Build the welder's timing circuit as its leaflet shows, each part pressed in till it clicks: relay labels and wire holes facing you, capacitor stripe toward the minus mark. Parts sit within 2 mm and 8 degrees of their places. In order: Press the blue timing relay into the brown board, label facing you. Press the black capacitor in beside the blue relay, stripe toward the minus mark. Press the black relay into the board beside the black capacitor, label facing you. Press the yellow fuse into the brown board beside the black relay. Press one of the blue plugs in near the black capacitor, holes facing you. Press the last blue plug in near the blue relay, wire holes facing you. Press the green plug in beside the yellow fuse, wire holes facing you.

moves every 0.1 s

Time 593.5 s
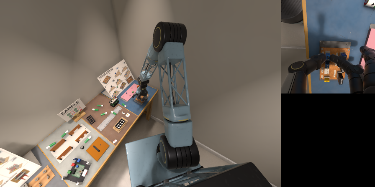C550 R504716414496600503416495555007t500483675i530595677m500513676r470595676e532543366

R500502500
R500503500
R500505500
R499505500
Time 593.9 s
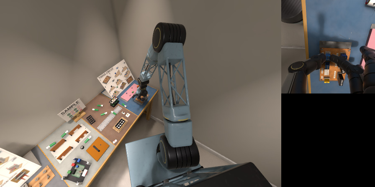C550 R504717414496600503416495554007t500483675i530595677m500513676r470595676e531544367

R499506500
R499506500
R499507501
R499508501
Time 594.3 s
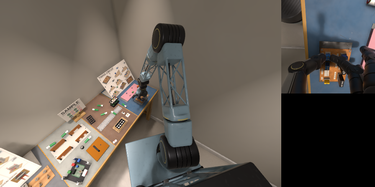C550 R504718414496600503416495554007t500483675i530595677m500513676r470595676e531545368

R499509500
hold
hold
R499503499t500506498m500491497
R500500499t500500501m500499500
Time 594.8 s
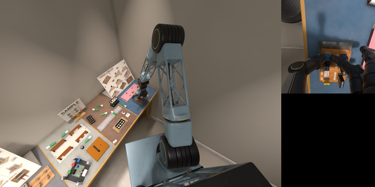C550 R504718414496600503416495554008t500483675i530595677m500514676r470595676e530545368

R500500499t500499500m500501500
R500499499
R500491499t500499499
R499481501
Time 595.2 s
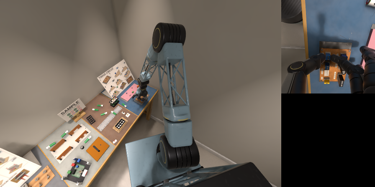C550 R504716413496600503416495554011t500481675i530595677m500515676r470595676e531544367

R495477506
R490481513t500499501i500512493m500501501r500512494
R480488526t500498501i500517491m500503501r500517491
R473495535i500517490m500504502r500517490
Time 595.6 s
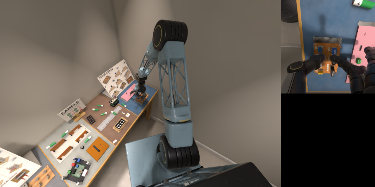C550 R498709421496600503416495554013t500480675i530608670m500516677r470607670e531541365

R467499542499500499500i500516489m500503501r500516489
R464500545i500512491m500502501r500513490
R465500544500501499500t500499500i500511491r500510493
R469502539r500507495
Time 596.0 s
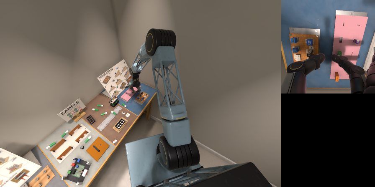C550 R484709439497600501417497555016t500479676i530622659m500519678r470623659e524551371

R476506530
R485512520i500504496
R493515510
R498516503
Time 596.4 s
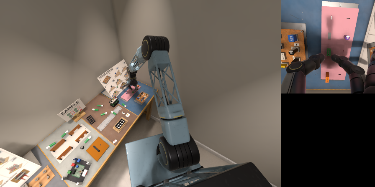C550 R479714446498600501417497555017t500479676i530621660m500519678r470624658e519559376

R500510500i500503497r500501499
Ri500503497
hold
Ri500503497
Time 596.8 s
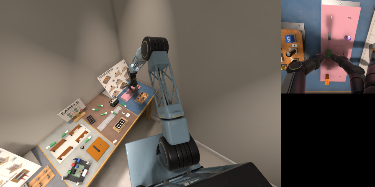C550 R479715446497600502416497555017t500479676i530620661m500519678r470623658e519561377

R500501500t500498500m500502500r500502498
R499506500t500496500m500504500
R498510500i500503497
R499512500
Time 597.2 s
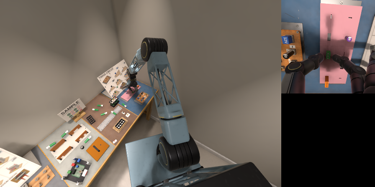C550 R478718446497600502416497555023t500476676i530619662m500522678r470623659e518562378

R500510500500500501500i500503497
R500506500i500506495
hold
Ri500507493
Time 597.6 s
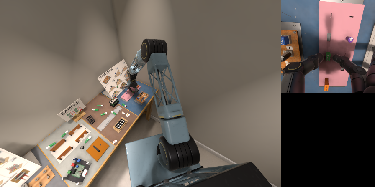C550 R478720446497600502417496555024t500475676i530623659m500523678r470623659e518564379

Ri500503497
Rt500501500m500498500r500502498
Rt500504500m500495500
hold
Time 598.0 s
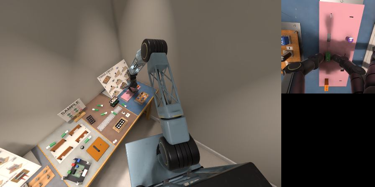C550 R478720446496600502417496555020t500477676i530621660m500520678r470622659e518564379

Rt500504500m500495500
Rt500504500m500495500
Rt500504500m500495500
Rt500504500m500495500
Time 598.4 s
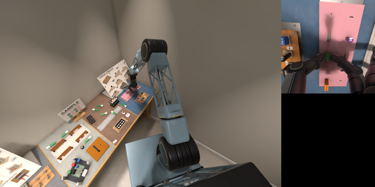C550 R478720446496600502417496555011t500481676i530621660m500515678r470622659e518564379

Rt500501501m500499500
Rt500504498i500502498m500492496r500501499
Rt500509496i500498501m500484492r500498502
R500498500t500514494i500495504m500478490r500494505
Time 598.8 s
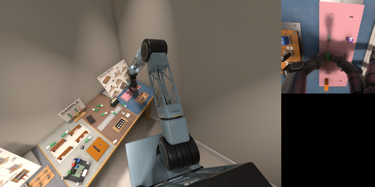C550 R478720446497600502417496555008t500482675i530618663m500513677r470620661e518564379

R500488500i500493505m500480491r500492506
R501477500500501500500i500495504m500480491r500492506
R503473499500506500500i500497502r500494504
R505477497500513500500i500499500r500498501
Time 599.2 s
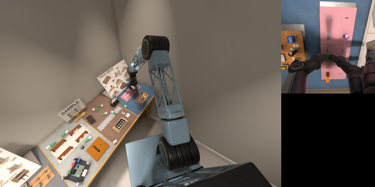C550 R479712446496600503420496560007t500482675i530609669m500513677r470607671e519559376

R509486495499524499500
R513493493499534499500i500496502r500502498
R517498492499541499500i500493504
R518499491500545500500i500492505
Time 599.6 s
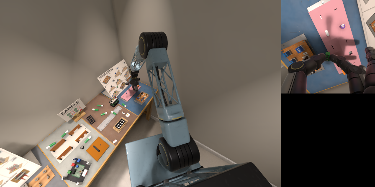C550 R485709443498600503459496591007t500482675i530604672m500513677r470602674e515553371

R519500490500546499500
R519500490499546499500
R518500491499546499500
R519500491500547499500
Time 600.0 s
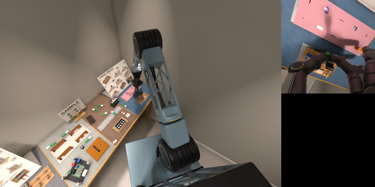C550 R492709439500600503524497597007t500482675i530600675m500513677r470602674e508550367

R519500491500547499500
R518500491500547499500
R518501491500546499500
R519501491500546499500
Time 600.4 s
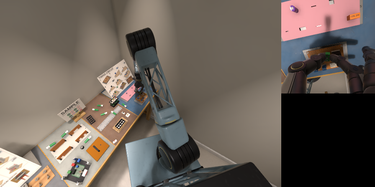C550 R500709435502600503580497560007t500482675i530600675m500513677r470602674e501549363

R519500491500546499500
R519500491500547500500
R518500491500547499500
R519500491500546499500
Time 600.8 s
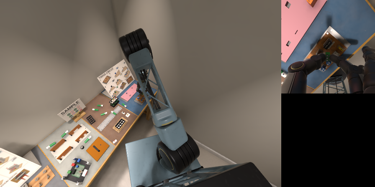C550 R508709432503600501600497497007t500482675i530600675m500513677r470602674e495550360

R517500491500543499500
R516501493500538499500
R512505494499529500500
R508511496500519500500
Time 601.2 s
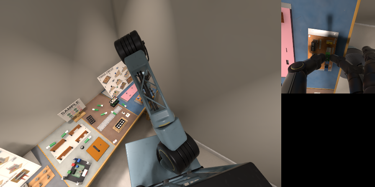C550 R514710429503600499586497449007t500482675i530600675m500513677r470602674e490552359

R504515498500509499500
R501515499500503499500
R499509500
hold
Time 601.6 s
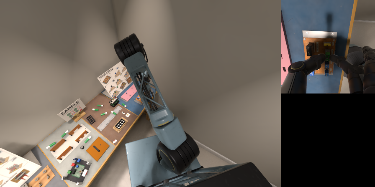C550 R514715428504600499583496445007t500482675i530600675m500513677r470602674e489556361

hold
R500500500
hold
hold
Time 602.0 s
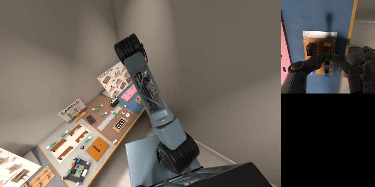C550 R514715429504600499583497445007t500482675i530600675m500513677r470602674e489556362

R500500501501500501500
hold
R501501500
R500503500
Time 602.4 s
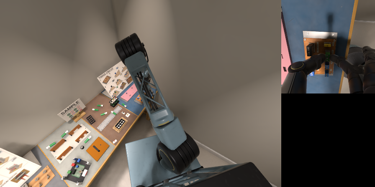C550 R514715429503600500583498445007t500482675i530600675m500513677r470602674e490555362

R499505501
R499506501
R499506501
R499507500
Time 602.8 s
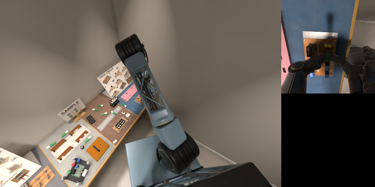C550 R514717429503600500583498445007t500483675i530600675m500513677r470602674e490556363

R499508500
R499509500
R499509501
hold
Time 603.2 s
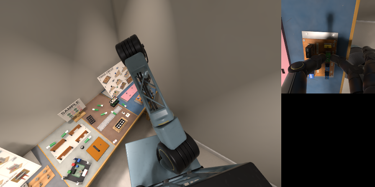C550 R514718429503600500583498445007t500484674i530600675m500514677r470602674e490557364

hold
R500504500t500508497m500484494r500505497
R500500500t500503499m500494498r500502499
R500500500t500499500m500500501r500501500
R500499500m500501500
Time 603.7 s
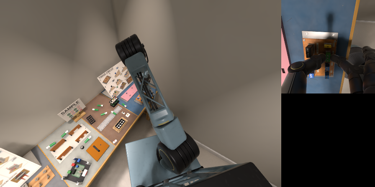C550 R514717429503600500583498445009t500483675i530600675m500515677r470603673e490556363

R500492500t500499500
R500482500m500500499r500498501
R501469500501500500500t500497500i500505497m500504500r500503499
R502461500502500500500t500492500i500511493m500508500r500510494
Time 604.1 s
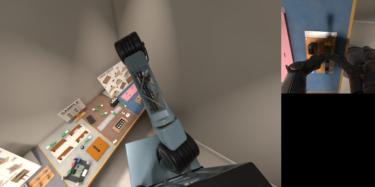C550 R514711429503600501583498445011t500481675i530600674m500516677r470602674e490552359

R505457501506500501500t500488501i500517489m500511501r500516489
R508457502509500502500t500486501i500517488m500513501r500511492
R512459502513500502500t500486501i500512491m500513501r500506495
R513463503515500502500t500487500i500508493m500513500r500506495
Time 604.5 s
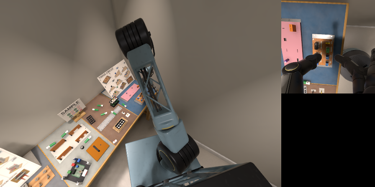C550 R517693430501599513583507445039t500468676i530619662m500530678r470615665e496537348

R512469502516500503500t500489500i500505495m500511500r500509493
R511474503515500503500t500493500r500508493
R510481502512500502500i500502498
R507486502509500502500r500502498
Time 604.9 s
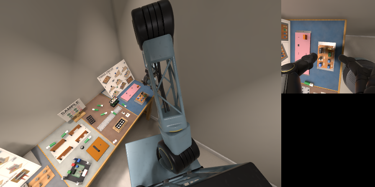C550 R522682431497594533583521448059t500458676i530624657m500540678r470621660e511525340

R503493501r500505496
hold
R500501499500500500500r500503497
hold
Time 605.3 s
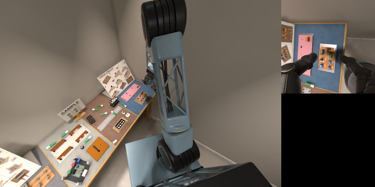C550 R523680431496593537583524449060t500458676i530624657m500540678r470625657e517522339

R501500500
hold
R499500500
hold
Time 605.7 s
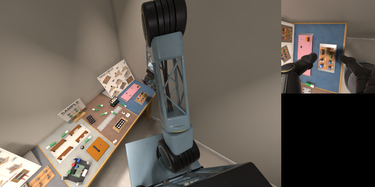C550 R523680431496593537583524449060t500458676i530624657m500540678r470625657e517522339

R499500499
R499500500
hold
hold
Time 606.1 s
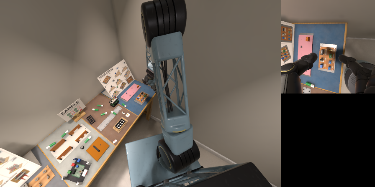C550 R523680431496593537583524449060t500458676i530624657m500540678r470625657e517522339

hold
hold
hold
hold
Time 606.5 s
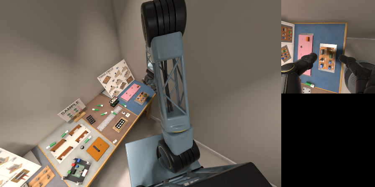C550 R523680431496593537583524449060t500458676i530624657m500540678r470625657e517522339

hold
hold
hold
hold
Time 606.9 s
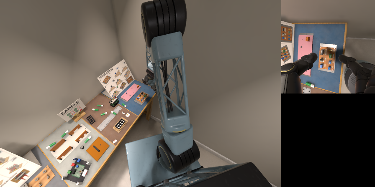C550 R523680431496593537583524449060t500458676i530624657m500540678r470625657e517522339

done
